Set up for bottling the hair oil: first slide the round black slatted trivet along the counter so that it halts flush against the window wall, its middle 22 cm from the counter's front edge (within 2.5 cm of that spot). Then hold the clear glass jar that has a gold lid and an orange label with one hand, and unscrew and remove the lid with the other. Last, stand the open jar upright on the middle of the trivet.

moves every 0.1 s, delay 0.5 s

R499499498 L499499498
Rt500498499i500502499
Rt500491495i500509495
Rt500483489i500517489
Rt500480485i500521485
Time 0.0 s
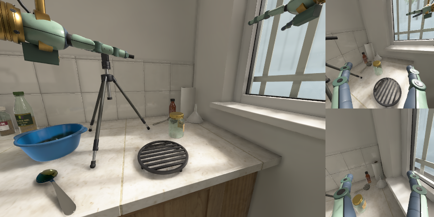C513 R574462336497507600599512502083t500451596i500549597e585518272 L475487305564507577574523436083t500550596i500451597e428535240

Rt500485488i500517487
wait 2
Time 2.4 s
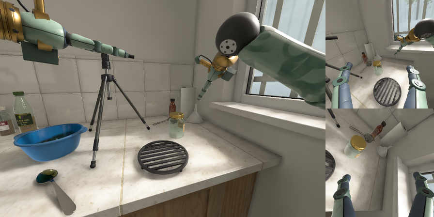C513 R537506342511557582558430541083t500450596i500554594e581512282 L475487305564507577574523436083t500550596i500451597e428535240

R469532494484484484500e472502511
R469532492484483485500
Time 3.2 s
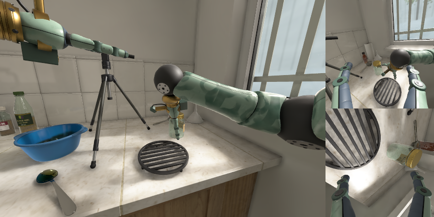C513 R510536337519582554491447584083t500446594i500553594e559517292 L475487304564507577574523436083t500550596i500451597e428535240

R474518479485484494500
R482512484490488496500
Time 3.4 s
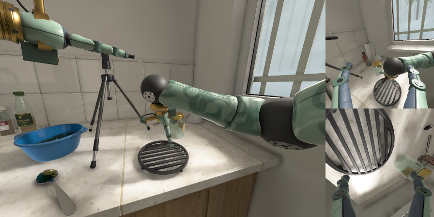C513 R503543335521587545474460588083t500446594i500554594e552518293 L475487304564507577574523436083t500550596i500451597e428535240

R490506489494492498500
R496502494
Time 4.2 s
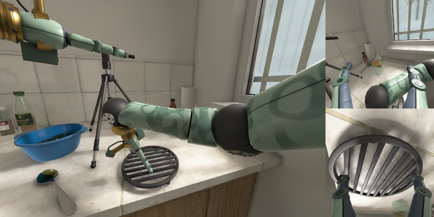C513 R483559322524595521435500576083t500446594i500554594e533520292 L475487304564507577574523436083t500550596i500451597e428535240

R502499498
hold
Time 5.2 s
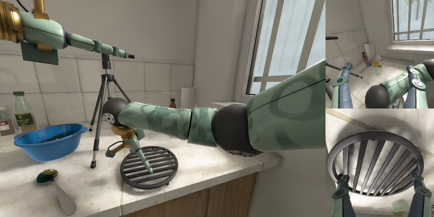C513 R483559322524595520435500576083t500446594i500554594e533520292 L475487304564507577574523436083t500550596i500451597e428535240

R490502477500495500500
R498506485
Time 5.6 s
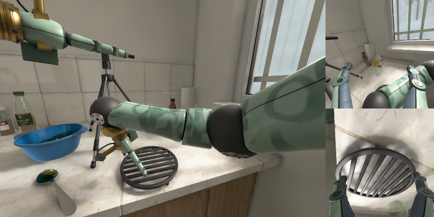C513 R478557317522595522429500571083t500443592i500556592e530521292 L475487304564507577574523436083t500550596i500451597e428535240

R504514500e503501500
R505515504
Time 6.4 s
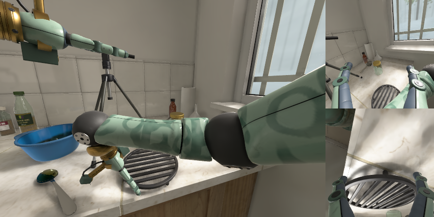C513 R476565311521595523425500567083t500443592i500556592e529523289 L475487304564507577574523436083t500550596i500451597e428535240

R542499516501500499500t500507504i500491505
R543499517501500499500t500512505i500482507
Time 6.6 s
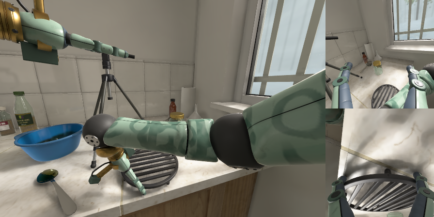C513 R479566313521595523425500567083t500442591i500557592e531524290 L475487304564507577574523436083t500550596i500451597e428535240

R543499517t500516506i500472509
R543500517502501499500t500511504i500481506
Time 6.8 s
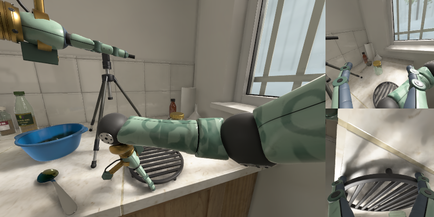C513 R485566316521595524425500566083t500442591i500559591e536524290 L475487304564507577574523436083t500550596i500451597e428535240

R544502518t500512505i500485505
R544503519501500499500t500508503i500492503
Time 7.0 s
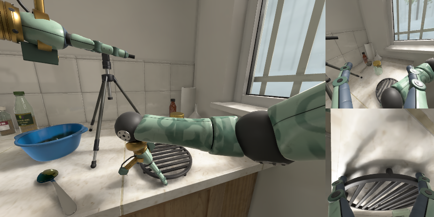C513 R494566319522594524425500566083t500443592i500559590e543523291 L475487304564507576574523436083t500550596i500451597e428535240

R544503519501500499500t500506502i500495503
R543503523t500504501i500496502e523488498
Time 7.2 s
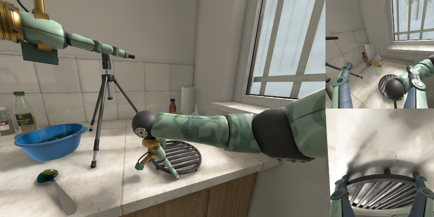C513 R502566323522594525425500566083t500447594i500553594e551522291 L475487304564507576574523436083t500550596i500451597e428535240

R540503526502500500500t500503501i500496502e518488499
R537503530502500499500t500502501i500496502
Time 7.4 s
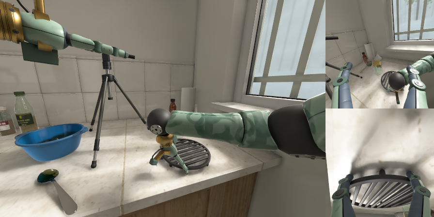C513 R511565327523594526425500566083t500452596i500547596e557520291 L475487305564507577574523436083t500550596i500451597e428535240

R534503532i500497501
R532502533502500500500t500503501
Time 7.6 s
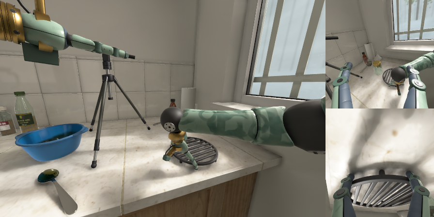C513 R520565331524593526425501566083t500453597i500548596e563518290 L475487305564507576574523436083t500550596i500451597e428535240

R532502534502500499500i500496502
R531502534
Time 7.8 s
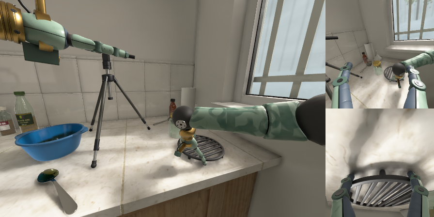C513 R528565336525593527425501566083t500452596i500549596e568515289 L475487305564507576574523436083t500550596i500451597e428535240

R529501532501500500500i500496502
R525501527502500500500
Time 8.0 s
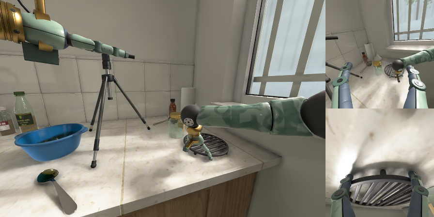C513 R535565342525593528425501566083t500450596i500551596e571513289 L475487305564507577574523436083t500550596i500451597e428535240

R521501523t500505502i500496502
R517501518
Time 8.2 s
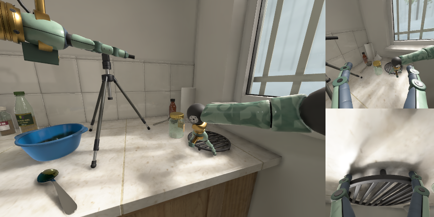C513 R541565349526592529425500566083t500449595i500551595e571512290 L475487305564507577574523436083t500550596i500451597e428535240

R514501514t500505502
R512501511
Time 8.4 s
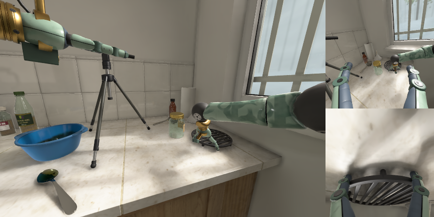C513 R548565356526592529425501566083t500449595i500553595e570511291 L475487305564507577574523436083t500550596i500451597e428535240

R512501509
R511501506
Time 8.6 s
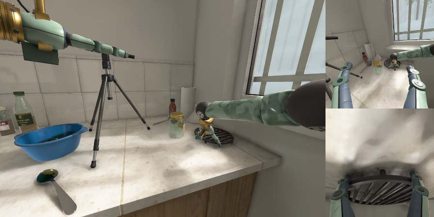C513 R552565362527592530425500566083t500448595i500552595e568510293 L475487305564507577574523436083t500550596i500451597e428535240

R512501504
R510501502
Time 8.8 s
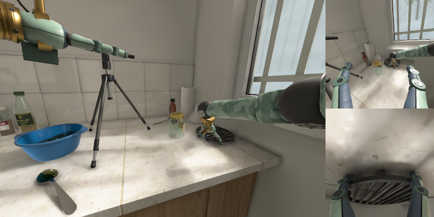C513 R556565365527591530425500566083t500448595i500553595e565509294 L475487305564507577574523436083t500550596i500451597e428535240

R508501501
hold
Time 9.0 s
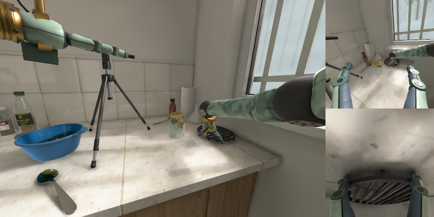C513 R558565368527591530425500566083t500448595i500553595e563509296 L475487305564507577574523436083t500550596i500451597e428535240

R505501500
R505501500501501500500
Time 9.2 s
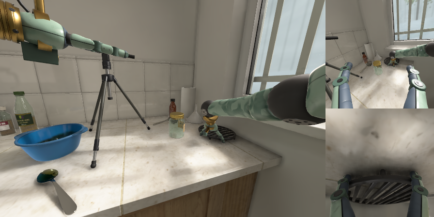C513 R560565369527591530425500566083t500448595i500553595e562508296 L475487305564507577574523436083t500550596i500451597e428535240

hold
hold
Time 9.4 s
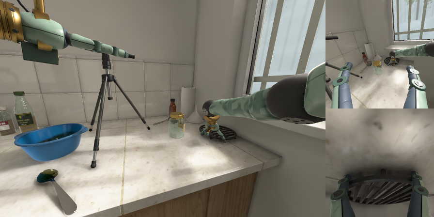C513 R561565370527591530425500566083t500449595i500554595e561508297 L475487305564507577574523436083t500550596i500451597e428535240

R500497496503497501500t500503502i500494503
R494493493507492501500t500501500i500498501
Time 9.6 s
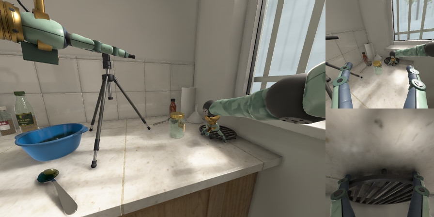C513 R562565370527591530425501566083t500449595i500555594e561508297 L475487305564507577574523436083t500550596i500451597e428535240

R483487488512486501500t500498499i500502499
R473484485516481500500t500495497i500506496
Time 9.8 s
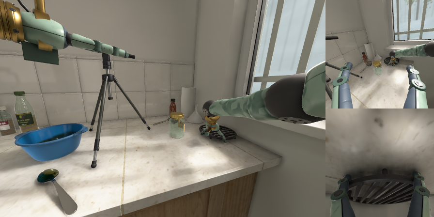C513 R562565370528591530425501566083t500448595i500556594e561508297 L475487305564507576574523436083t500550596i500451597e429535240

R467484484517479499500t500491495i500509494 L499500498
R464485486518479498500t500489493i500508494 L499500499
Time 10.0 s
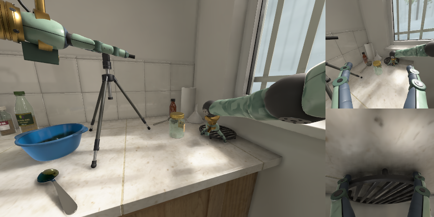C513 R562565370528591531424501565083t500449595i500556594e561508297 L475487305564507576574523436083t500550596i500451597e429535240

R463487488519480497500t500493495i500504496e510501492
R463489489520480496500i500501499
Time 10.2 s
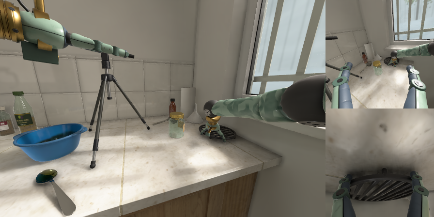C513 R560564368525589539419497559083t500449595i500553595e566509294 L475487304564507576574523436083t500550596i500451597e428535240

R464491491520481494500
R464493494520483494500
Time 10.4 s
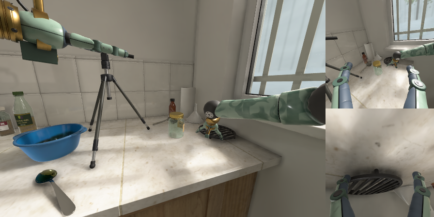C513 R553560365518583553411490545083t500446594i500557593e574509290 L475487304564507577574523436083t500550596i500451597e428535240

R464495499520484494500
R468497503520486493500i500499500
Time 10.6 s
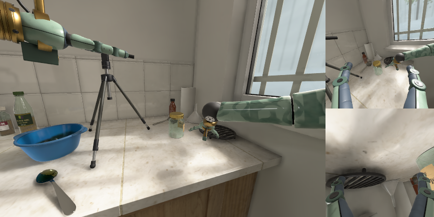C513 R545557363510574566405487529083t500439589i500562589e578509287 L475487305564507577574523436083t500550596i500451597e428535240

R479500505515491495500t500500501
R489502505509494497500
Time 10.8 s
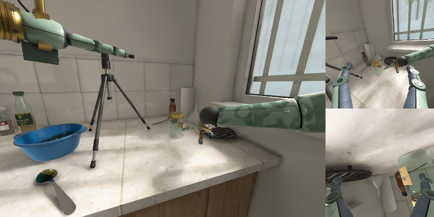C513 R537555361502563577402488513083t500438588i500562588e579509285 L475487305564507577574523436083t500550596i500451597e428535240

R496501503505497498500
R499500501
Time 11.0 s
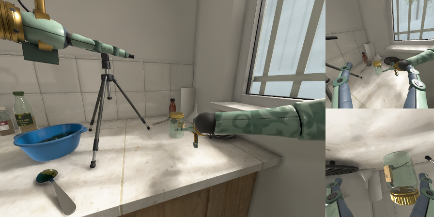C513 R531554361497554584401490502083t500438588i500562589e578512284 L475487305564507577574523436083t500550596i500451597e428535240

hold
hold
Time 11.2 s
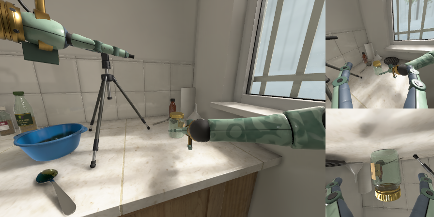C513 R523553362488539591401497489083t500438588i500562589e575515284 L475487305564507577574523436083t500550596i500451597e428535240

hold
hold
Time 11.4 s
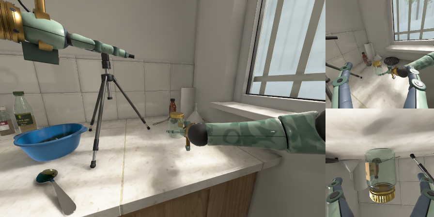C513 R521554363486535593401500485083t500437589i500561589e573517284 L475487305564507577574523436083t500550596i500451597e428535240

hold
R499499498
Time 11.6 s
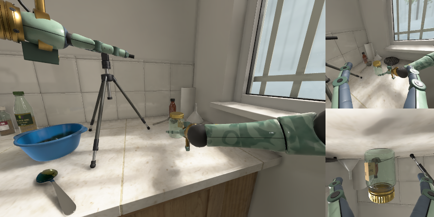C513 R521554364486534593401500485083t500438589i500561589e572518284 L475487305564507577574523436083t500550596i500451597e428535240

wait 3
R499499505t500507504i500496503 L499503505500500501500
R497500513 L498508511500500502500
R495500519t500509505i500496503 L498513518499500506500
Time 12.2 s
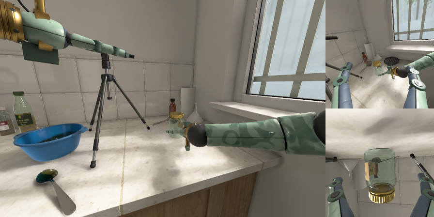C513 R521554364486534593401500485083t500438589i500561589e572518285 L475487305564507577574523436083t500550596i500451597e428535240

R495501522t500505503i500496503 L498517521497501510500
R495501523t500504502i500496503 L500516516496501513500
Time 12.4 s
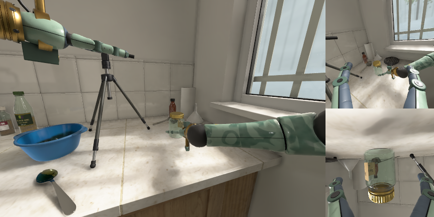C513 R521554364486534593401500485083t500438589i500561589e572518285 L475487305564507577574523436083t500550596i500451597e428535240

R496500521t500503502i500496503 L502514508497502514500
R497500514i500495503 L503512505497502514500
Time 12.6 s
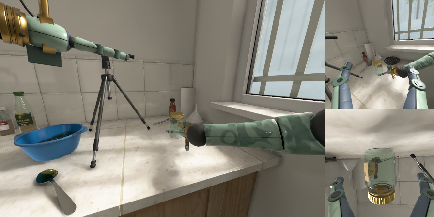C513 R521554366486534593401500485083t500441591i500560590e571518285 L475488307564508576573523436083t500550596i500451597e428535240

R498499508t500502501i500494503 L503511506496502513500
R499499503t500503501i500493502 L503510508496503513500
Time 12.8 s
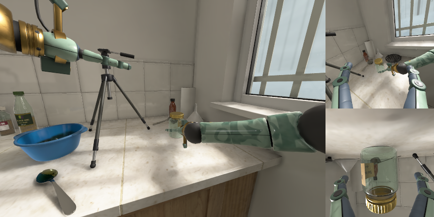C513 R519554370486534593401500485083t500446594i500558592e568518287 L475492311564512576572527436083t500550596i500451597e428534241

Rt500504500i500494501 L502509509496503513500
Rt500498499i500494500 L502509508496503513500
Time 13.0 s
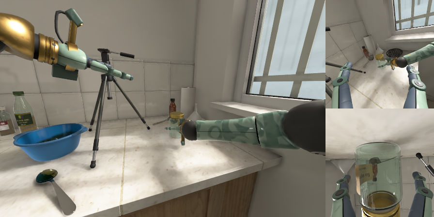C513 R519555374486534593401500485083t500447595i500556593e564518289 L475495314563519575569530435083t500550596i500451597e426532243

Ri500495500 L503509507496504514500
Ri500495500 L503508507496504513500e503490514
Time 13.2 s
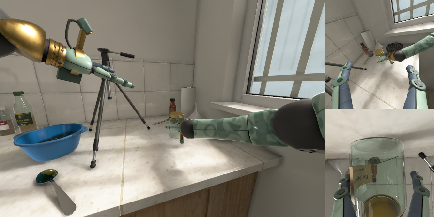C513 R518555378486534593401500485083t500449596i500553595e561518291 L476499316561529573563537432083t500550596i500451597e425530245

Ri500495500 L503508506496504513500
Ri500495500 L503508506496505513500
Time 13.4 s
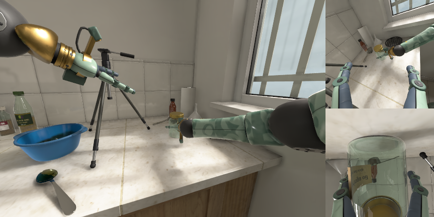C513 R518555379486534593401500485083t500451596i500548597e559518291 L476501318560537571558541430083t500550596i500451597e424528248

Rt500504502i500498501 L502508506495505512500
Rt500515504i500483501 L502508505495505512500
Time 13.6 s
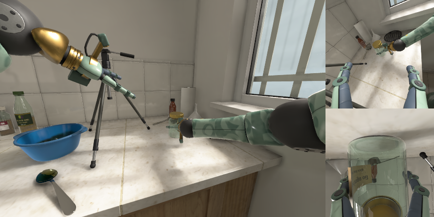C513 R518555379486534593401500485083t500451596i500545597e559518291 L477503320557546568552545427083t500550596i500451597e423525251

Rt500530504i500462494 L503507505495506512500
Rt500542499i500445479 L503507505495506512500
